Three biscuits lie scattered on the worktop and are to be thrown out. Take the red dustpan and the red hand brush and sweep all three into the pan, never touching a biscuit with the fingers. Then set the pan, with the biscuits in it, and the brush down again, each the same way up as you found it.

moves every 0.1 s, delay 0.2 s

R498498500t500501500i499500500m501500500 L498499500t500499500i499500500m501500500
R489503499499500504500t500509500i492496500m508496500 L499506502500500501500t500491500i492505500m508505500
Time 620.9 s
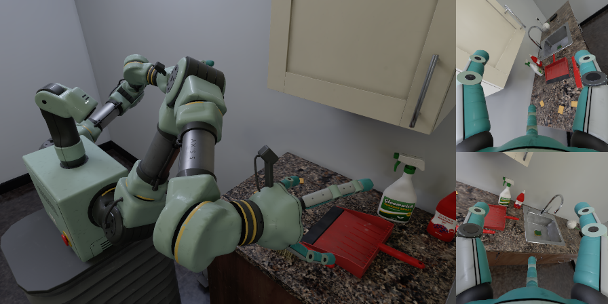C531 R536579344585528545546501411142t500418647i571541647m429541647e482541384 L480574467591518463459527413142t500582647i571459647m429459647e398601540

R475512497496499509500t500512500i490494500m510494500 L501517505501500502500t500488500i490506500m510506500
R460520496494498515500t500511500i491494500m509494500 L502531510502499504500t500489500i490506500m510506500
R451524495492497519500t500508499i491495499m509495499 L503542514503499505500t500492500i491505500m509505500
R447526495492497522500t500506500i491495500m509495500 L504549516504498506500t500494500i490506500m510506500
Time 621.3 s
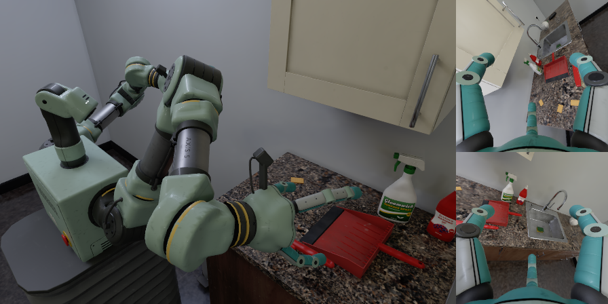C531 R531582343583535544547501412128t500428647i562536647m438536647e481540383 L481578468591520463459527413128t500572647i563464647m437464647e398603540

R446526495492496523500t500505500i491495500m509495500 L505552516504499506500t500495500i490506500m510506500
R446525495492496523500t500506500i490494500m510494500 L506552516504499506500t500495500i490505500m510505500
R446523494492496523500t500507500i490494500m510494500 L505552516504499507500t500493500i490506500m510506500
R444520495493496523500t500508500i490494500m510494500e491496504 L503551516504498507500t500492500i490506500m510506500
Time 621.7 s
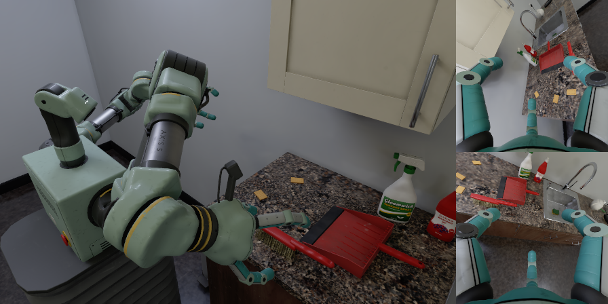C531 R513592341568559542549505413107t500436647i552530647m448530647e475538382 L483595474590528466458528413106t500564647i551470647m449470647e394612543

R442516496494496523500t500508500i490494500m510494500 L502551516505498508500t500492500i490506500m510506500
R440511497494496523500t500508500i490494500m510494500 L500551516505498508500t500492500i490506500m510506500
R440507496495495523500t500508500i490494500m510494500 L499551517505498508500t500491500i490506500m510506500
R440502496495495524500t500508500i496497500m505497500e501500505 L498552517505498509500t500491500i495503500m505503500
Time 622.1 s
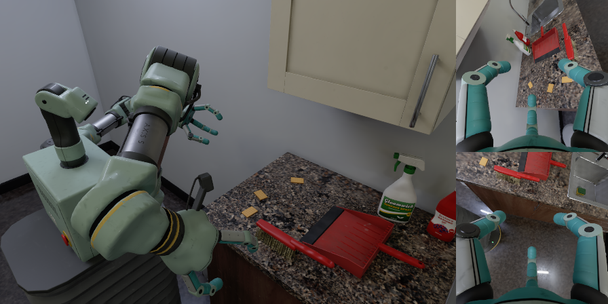C531 R492600339547579539551511415083t500445647i540523647m460523647e471536383 L484615480587538469457528414083t500555647i540477647m460477647e391621545

R440498497496495524500t500511500i495497500m505497500e505502504 L497551517506498510500t500489500i495503500m505503500
R441493498497495524500t500512500e504502505 L494551517506497511500t500488500
R441489500498495524500t500501499i497499499m503498499e499500506 L491551517506497512500t500496499i493504498m507504498
R443482502499495524500t500509498i485492496m515492496e498500509 L489549519507497513500t500486496i480511493m520511493
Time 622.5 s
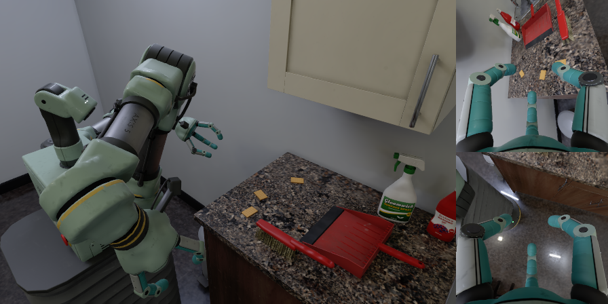C531 R470602338520591535552521417064t500456647i533519647m467519647e470535384 L484634486583549474456529415063t500544647i533481647m467481647e386627546

R446475506499495524500t500504500i499500500m501500500e506503510 L488546522509497514500t500496499i496502499m504502499
R450468510500495524500t500510499i491495498m509495498e508504513 L490540526510497516500t500487497i489506496m511506496
R453464513501496524500t500501501i506503502m494504502e506503514 L492531529510496517500t500503502i511494503m489494503
R462460518503496524500e504503518 L495520528510496517500
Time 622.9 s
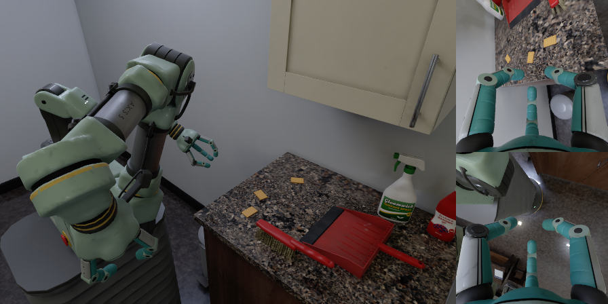C531 R449596339491594534549534419047t500464646i526515645m475515645e469535385 L480653494575564482455530416038t500533645i521488644m479488644e383630547

R472458525504497524500e509505523 L497512525508497515500
R485455532506497524500e517510528 L498505517506498510500
R496454539506498524500e531518529 L499501509
R508457543508499523500m499500500e551532524 L499500503502499502500
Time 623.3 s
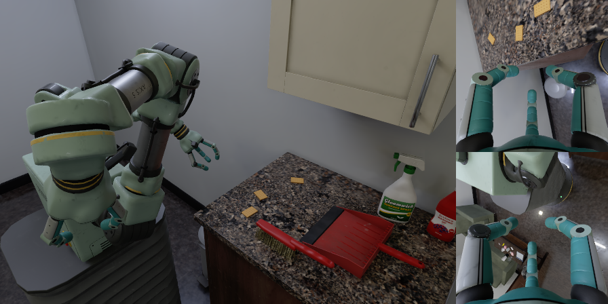C531 R436581346463586535540549423053t500465647i530517647m470518647e470536391 L478661504561579493452529417053t500535647i530483646m470483646e384624547

R519463546509501522500e571547516
R531473546511502521500e585564504
R540481546513503519500e589579492 L500498498
R546491545515505516500e584591479
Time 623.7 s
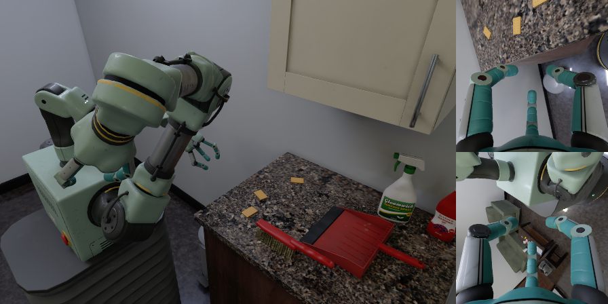C531 R438566362440569541525565428054t500465647i530517647m469518647e486546400 L478662506559581495452530417055t500535647i531482646m470482646e385622547

R549500543516507512500e572596467
R550509540516508507500e558598455
R550516537516509502500e543596445
R551522533514511497500e529590444
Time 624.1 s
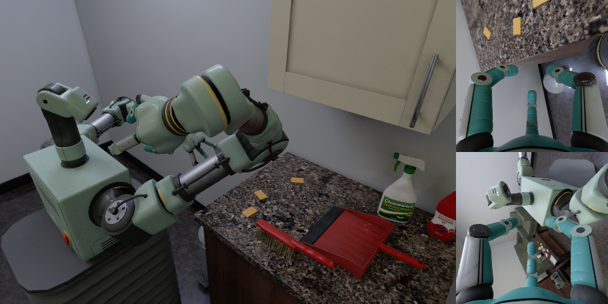C531 R457563381432546557506581441054t500465647i530517647m469518647e520583392 L478661505558581495452530417055t500535647i531482646m469482646e385621547

R551527530512512493500e515580439
R552528526508511490500e503565436
R553528522503509486500e493551429
R555529516499507484500e485535426
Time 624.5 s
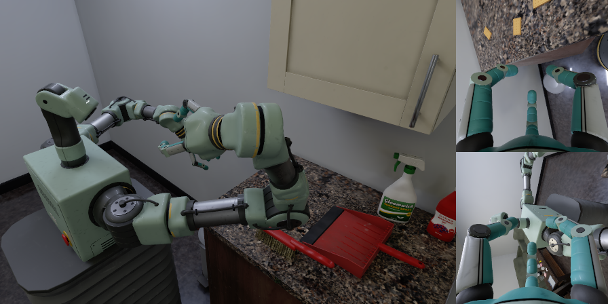C531 R477572393443540572503589454054t500465647i530517647m469518647e527612371 L478661505559581495452530417055t500535647i531482646m469482646e385621547

R554533510496506483500e478523428
R554535507494504483500e474511432
R554534508494504483500e475501445
R555533509494503483500e481496460
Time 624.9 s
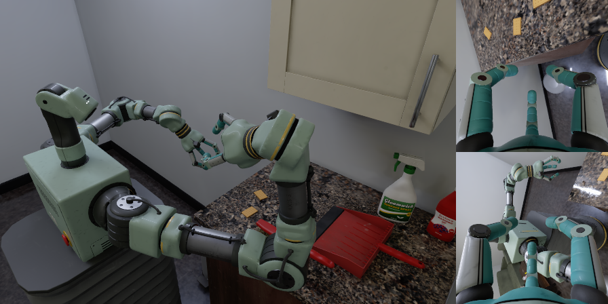C531 R495582398455550574515586451054t500465647i530517647m469518647e523621352 L478661505559581495452530417055t500535647i531482646m469482646e385621547

R555534508494503483500e487495475
R554536505493502483500
R553537502493501483500
R554536501493501483500
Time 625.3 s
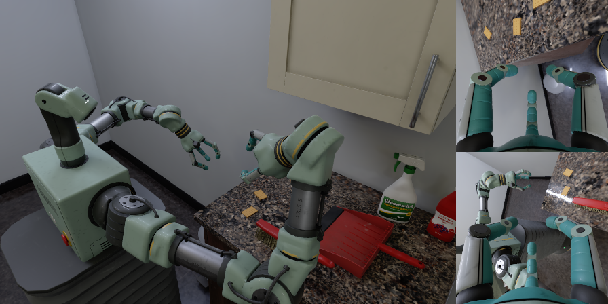C531 R518597401470565570532576443054t500465647i530517647m469518647e515621334 L478661505559581495452530417055t500535647i531482646m469482646e385621547

R554535503494501483500
R554534504494501483500
R554536504493500483500
R554536503493500483500
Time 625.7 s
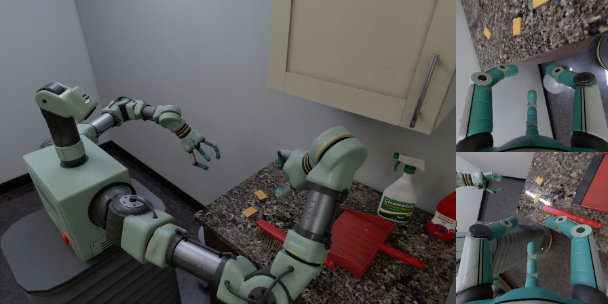C531 R536610402483573566544565438054t500465647i530517647m469518647e514620332 L478661505559581495452530417055t500535647i531482646m469482646e385621547

R554536503493500483500
R554535503493500483500
R554534504493500483500
R554534503492500483500
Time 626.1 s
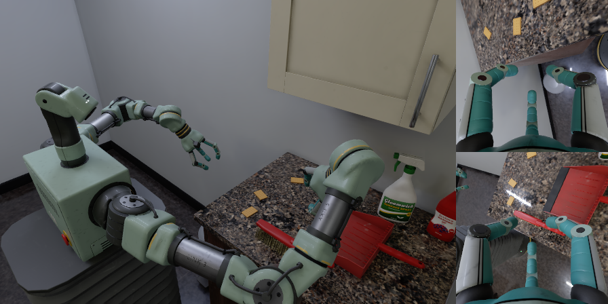C531 R557623403498581559556550434054t500465647i530517647m469518647e515621335 L478661505559581495452530417055t500535647i531482646m469482646e385621547

R554536503491499483500
R554536503491499483500
R555534504493500484500
R555534504493500484500e512516530
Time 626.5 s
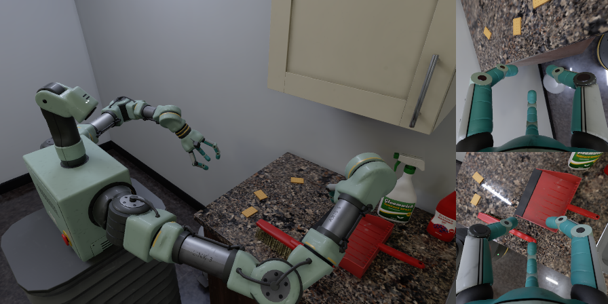C531 R578637404515585551565531430054t500465647i530517647m469518647e519624340 L478661505559581495452530417055t500535647i531482646m469482646e385621547

R555535504492500484500
R549537504492500485500
R541536505493500487500
R527528505495500491500
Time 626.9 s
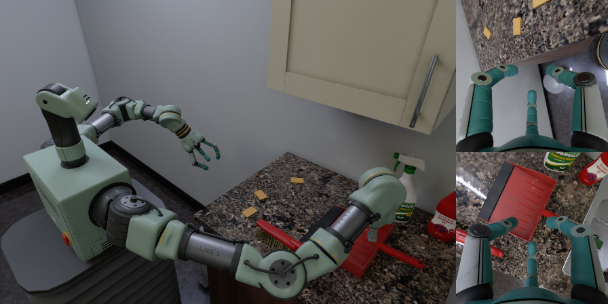C531 R601652405532585542570509429054t500465647i530517647m469518647e523630352 L478661505559581495452530417055t500535647i531482646m469482646e385622547

R513515504
hold
hold
hold
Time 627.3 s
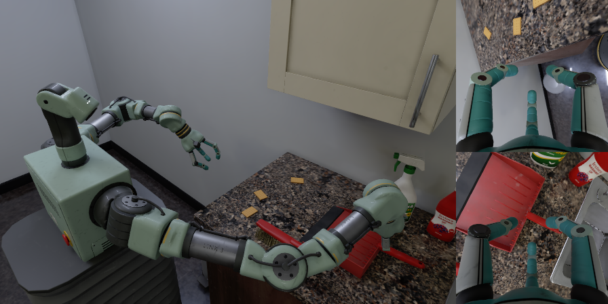C531 R609660406538584538570500429054t500465647i530517647m469518647e524633356 L478661505559581495452530417055t500535647i531482646m469482646e385621547

hold
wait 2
R497497501 L498498499
R496496501
hold
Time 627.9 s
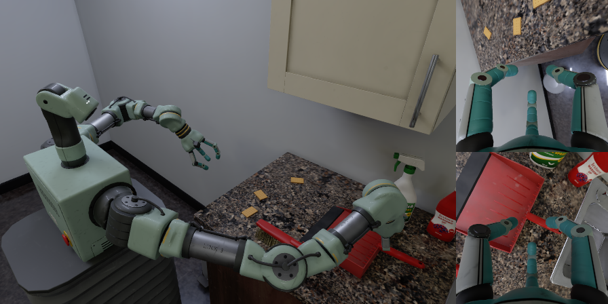C531 R609660406538584538570500429054t500465647i530517647m469518647e524633357 L478661505559581495452530417055t500535647i531482646m469482646e385621547

hold
hold
R501505502
R503513504
R506523506
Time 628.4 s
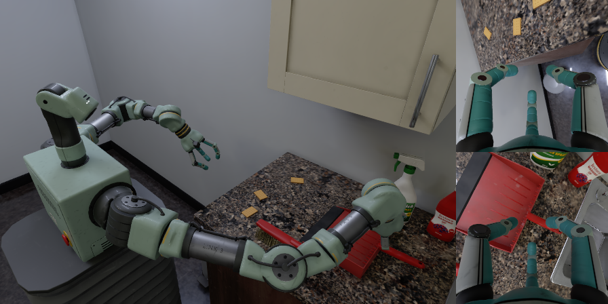C531 R608660406539584538570500429054t500465647i530517647m469518647e524633356 L478661505559581495452530417055t500535647i531482646m469482646e385621547

R507527507500499499500
R508530508
R508530509 L498499500
R507530508
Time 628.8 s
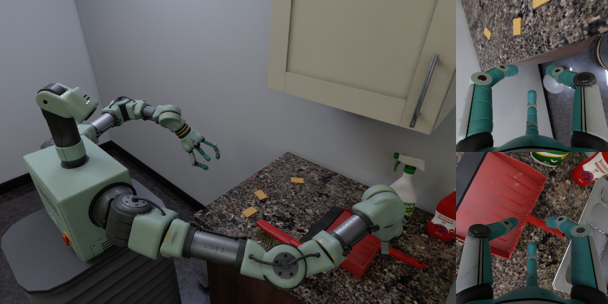C531 R610667408538584538571500429054t500465647i530517647m469518647e524636359 L478661505559581495452530417055t500535647i531482646m469482646e385621547

R506528508
R505525507
R504521506
R503516505
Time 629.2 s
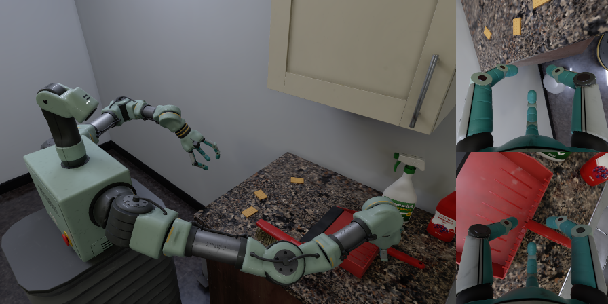C531 R614678411538584539571500430054t500465647i530517647m469518647e525640365 L478661505559581495452530417055t500535647i531482646m469482646e385621547

R501511503
R500505502
hold
hold
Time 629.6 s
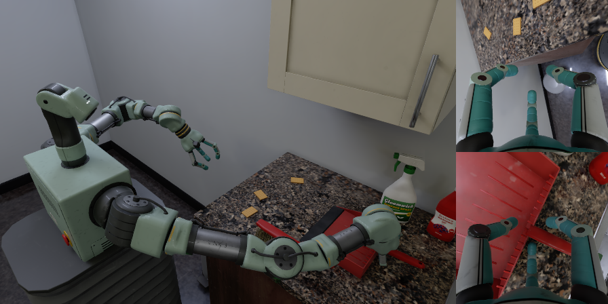C531 R616686413539584539571500430054t500465647i530517647m469518647e525642370 L478661505559581495452530417055t500535647i531482646m469482646e385621547

hold
hold
hold
R497498499
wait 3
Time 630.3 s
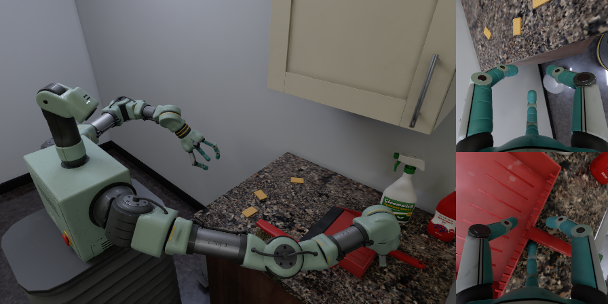C531 R616686413539584539571500430054t500465647i530517647m469518647e525642370 L478661505559581495452530417055t500535647i531482646m469482646e385621547

Rt500504500i496498500m504497500
Rt500505500i495497500m505497500
Rt500505500
Rt500505500i495497500m505497500
Rt500505500i495497500m505497500
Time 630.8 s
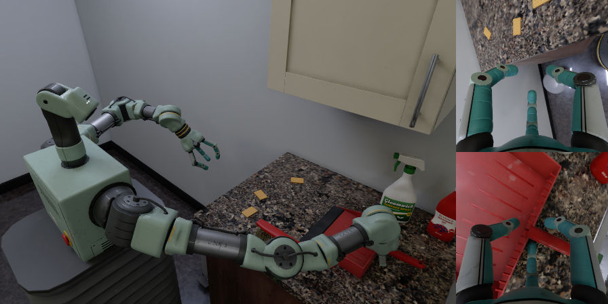C531 R616686413539584539571500429046t500469647i527515647m473516647e525642370 L478661505559581495452530417055t500535647i531482646m469482646e385621547

Rt500505500i495497500m505497500
Rt500505500i495497500m505497500
Rt500505500i495497500m505497500
Rt500505500i495497500m505497500
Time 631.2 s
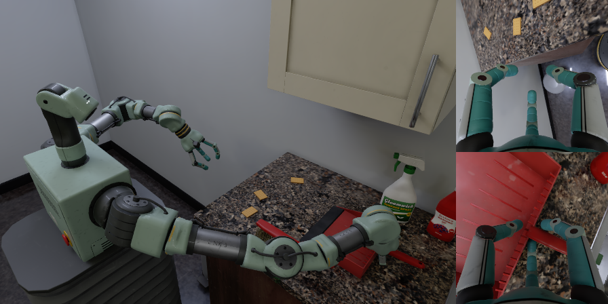C531 R616686413539584539571500429034t500475647i522512647m478513647e525642370 L478661505559581495452530417055t500535647i531482646m469482646e385621547

Rt500505500i499499499m505497499
Rt500505500m501500499
Rt500505500
Rt500505500
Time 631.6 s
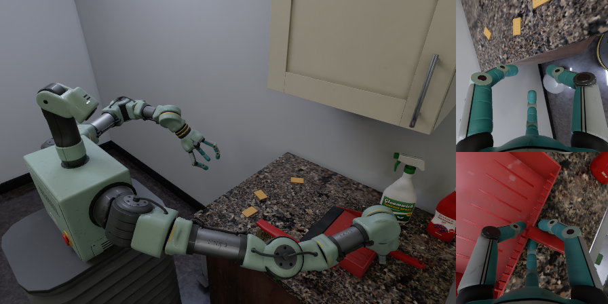C531 R616686413539584539571500429025t500481647i519510647m481510647e525642370 L478661505559581495452530417055t500535647i531482646m469482646e385621547

Rt500505500m501500500
Rt500505500i499501500m501500500
Rt500501500
Rt500511494i484491492m517490491
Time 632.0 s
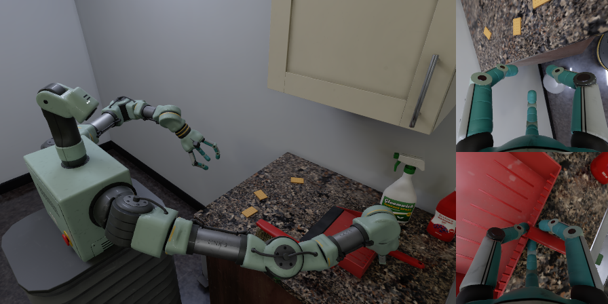C531 R616686413539584539571500430023t500487647i520511647m481511647e525642370 L478661505559581495452530417055t500535647i531482646m469482646e385621547

Rt500522486i470482480m531482479
Rt500530478i462478468m539478467
Rt500524482i471483476m529483475
Rt500519487i478485483m521485483
Rt500514491i484486488m515487488
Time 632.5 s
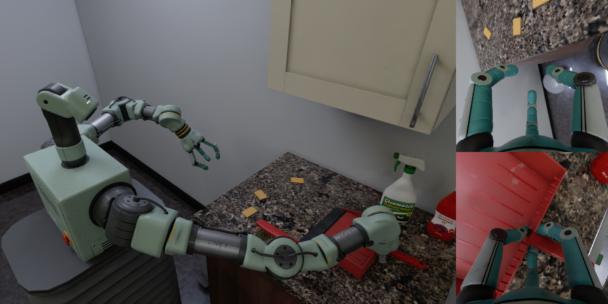C531 R616687413539584539571500430003t500494643i510508642m492507642e525642370 L478661505559581495452530417055t500535647i531482646m469482646e385621547

Rm515486488
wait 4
Rt500515491i485485488m514485488
hold
hold
hold
Rt500516490i485485488
hold
hold
Rt500517489i486484488m513485488
hold
hold
hold
R497495500
R496487500499499500500
R496476501499498500500t500518488i487483488m512484488
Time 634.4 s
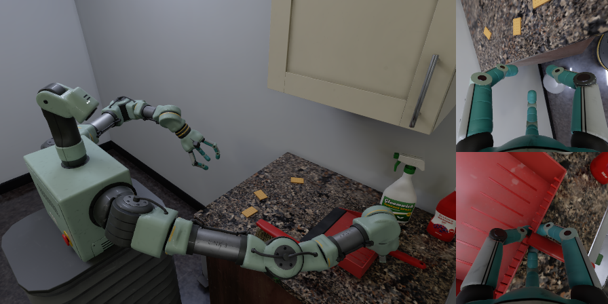C531 R616686413539584539571500429004t500493643i510507642m491507643e525642370 L478661505559581495452530417055t500535647i531482646m469482646e385621547

R495464502499496499500
R494456504499495499500t500521485i483482485m515482485e504481506
R493452504499494500500t500524482i480481482m518480482
R492450505499495500500t500527479i477480478m520477478
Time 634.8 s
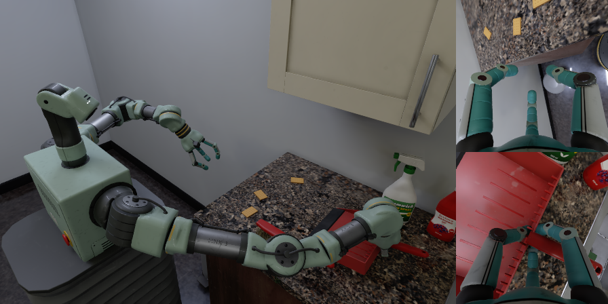C531 R616678414538584539573498432004t500492643i510506642m492508643e526639369 L478661505559581495452530417055t500535647i531482646m469482646e385621547

R488453507499499500500
R484458511500505499500t500526480i476482479m517476480e501485492
R479472515501513499500t501525482m515476480e499498488
R476484518502518499500e496507487
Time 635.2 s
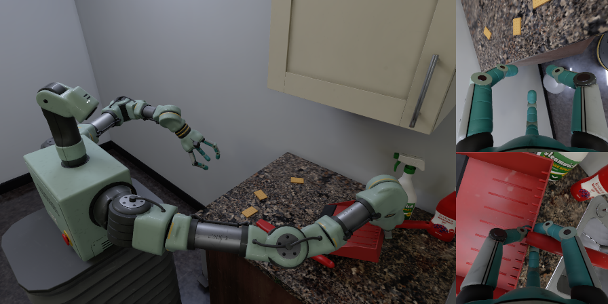C531 R613662416537584539576497435003t500493643i512504642m496508642e527631369 L478661505559581495452530417055t500535647i531482646m469482646e385621547

R475494519503521499500t501525481m513475481e497509490
R475497519503522499500e498504493
R475499519503523499500t501525481i475484479m512474481e500499498
R475499519503523500500e501494502
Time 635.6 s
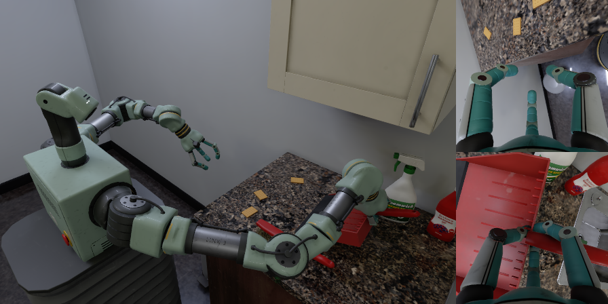C531 R606657422547583531559497420003t500492643i512504642m496508641e526632363 L478661505559581495452530417055t500535647i531482646m469482646e385621547

R475498519504523500500t501525481m512473481e502491505
R475498519504522500500t501525482i476484480m511473482e504489511
R476498519503522500500t502525481i476485480m511472482e504486514
R476499519503522499500t502525481m510472482e505484518
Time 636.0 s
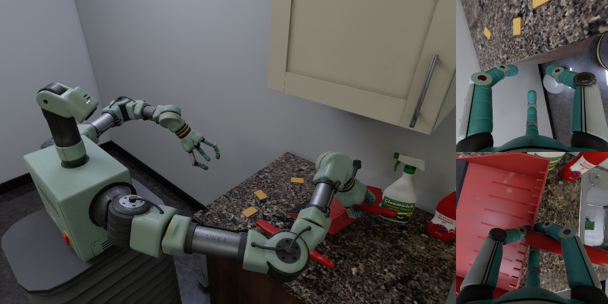C531 R598657428555581519534499406003t500492643i512504642m496508642e526631362 L478661505559581495452530417055t500535647i531482646m469482646e385621547

R476499519503523499500t502525481m510471482e505485522
R476499519503523499500t502525481m509471482e505485526
R476498520503523500500t502525481e505481531 Le502501500
R476498520503523499500t502525481e503477532
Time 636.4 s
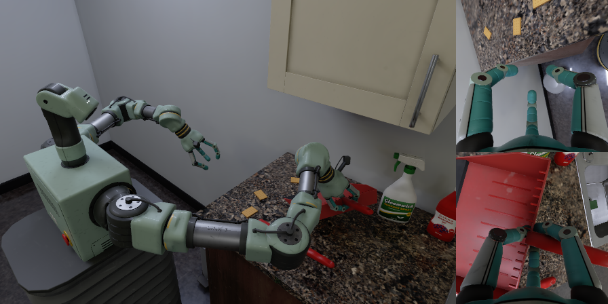C531 R590658435560580506507502400003t500492643i512504642m496508642e527625366 L478661505559581495452530417055t500535647i531482646m469482646e385621547

R476498519503523499500t502526480e502475534
R476498519503522499500t502526480m508471482e501478536
R476498519503522499500t502526480e499479538
R476498519503522499500t502526481i475486480e498480541
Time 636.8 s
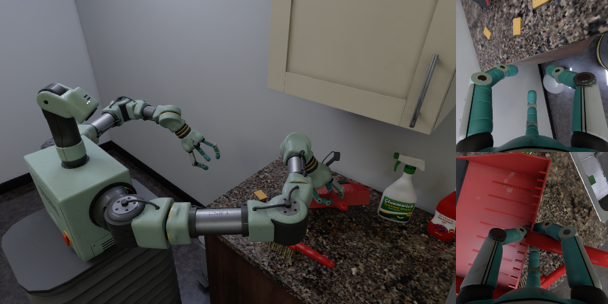C531 R582658441560579491479505402003t500492643i512503642m496508642e528618377 L478661505559581495452530417055t500535647i531482646m469482646e385621547

R476499519503523499500t502526481m508471483e496481543
R477498519503523499500t502526481e494481544
R477498519503523498500t503526480e491480544
R477498519503522498500t503526480e489482544
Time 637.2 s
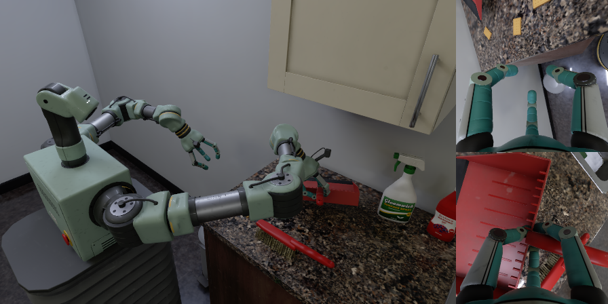C531 R573659448556579477453508412003t500492643i511504642m496508642e527610390 L478661505559581495452530417055t500535647i531482646m469482646e385621547

R477498519503522498500t503526480m507471483e487484544
R477498519503522499500t503526480e486488545
R477498518503523499500t503526480e485492544
R477498518503523499500t503526480i475485479
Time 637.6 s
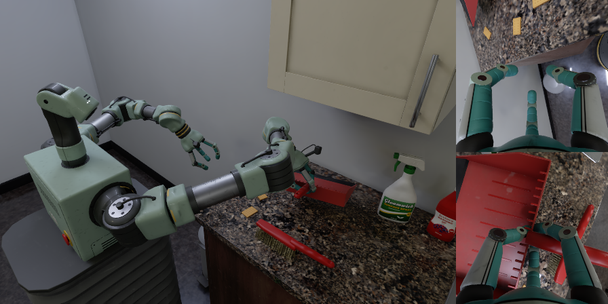C531 R566659454550579464431512429003t500492643i511504642m496508642e524603404 L478661505559581495452530417055t500535647i531482646m469482646e385621547

R477499518503522498500t503526480m507471484
R477499518503522498500t503526480e483501540
R478499518503522498500t503526480
R479498517503521498500t503526480
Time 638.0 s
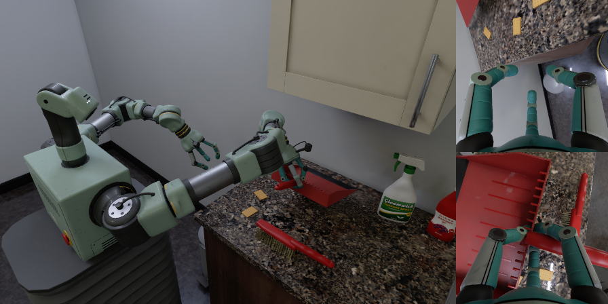C531 R557659461539580454414514452003t500492643i511504642m496508642e518600418 L478661505559581495452530417055t500535647i531482646m469482646e385621547

R485498512502515498500t503526480m506471484
Rt503526480i474485479
Rt503526480
R499498498t503526480
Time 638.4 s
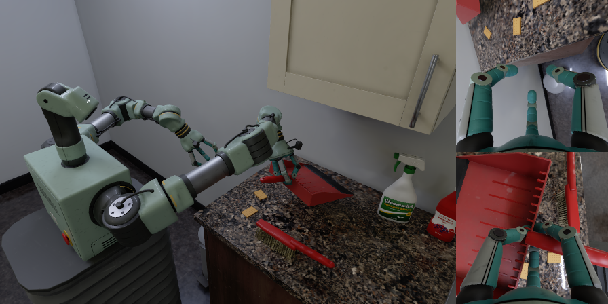C531 R551659466529580448405517473003t500492643i511504642m496508642e513601429 L478661506559581495452530417055t500535647i531482646m469482646e385621547

Rt504526480m506471485
Rt504526480
Rt504526480i474485478
R499498499t504526480m505471485
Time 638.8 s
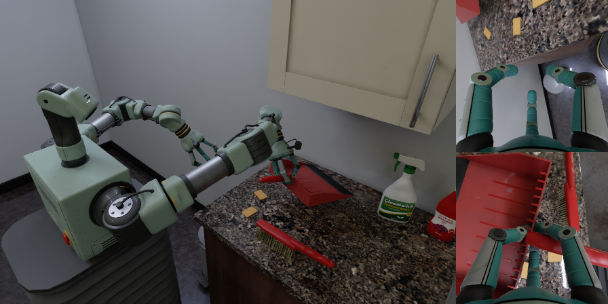C531 R551659466529580448405517474003t500492643i511504643m495508642e512601430 L478661505559581495452530417055t500535647i531482646m469482646e385621547

R500498498t504526479
Rt504526479
Rt504526480
Rt504526480
Rt504527480m505471486
Rt504527480
R494498503501504499500t504527480
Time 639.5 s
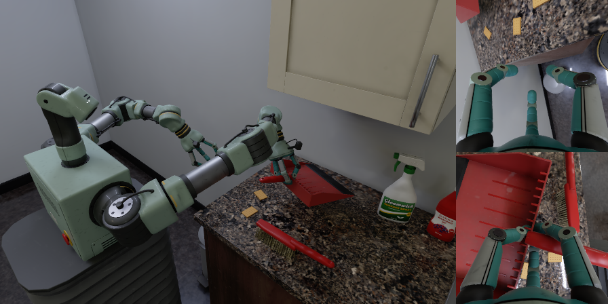C531 R551659466529580448405517474003t500492643i511504643m495508642e512601429 L478661505559581495452530417055t500535647i531482646m469482646e385621547

R487499509502512498500t504527479i474485477m504471486
R483505513502517498500t504527479
R483515513502517498500t504527479
R487528509501512499500t504527479
R492537504501506499500t504527479
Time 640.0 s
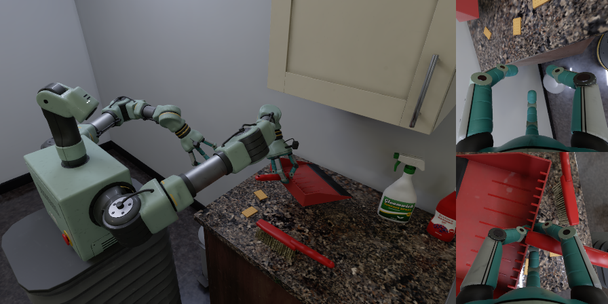C531 R548660468523581446403518485003t500492643i511504643m495508642e510602434 L478661505559581495452530417055t500535647i531482646m469482646e385621547

R497539499t504527479
R499535498t504527479
R499525498t504527479
Rt504527479
